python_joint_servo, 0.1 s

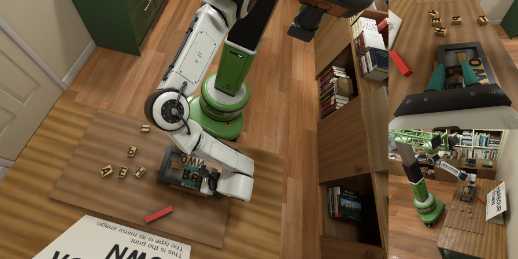R joints 5 76 -128 97 72 -110 -5, 745 100 69, 13 -80 -58, -96 -25 14, 41. Torso joints 573. Base. Camera 862 155 794, -38 -16 -91, -49 87 6
arm.servo_j([0.080, 1.320, -2.231, 1.693, 1.254, -1.927, -0.090])
arm.gripper.move(0.041)
torso.move(0.573)
base.move(0.000, 0.000, 0.000)

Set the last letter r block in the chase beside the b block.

arm.servo_j([0.058, 1.322, -2.260, 1.668, 1.265, -1.889, -0.090])
arm.gripper.move(0.031)
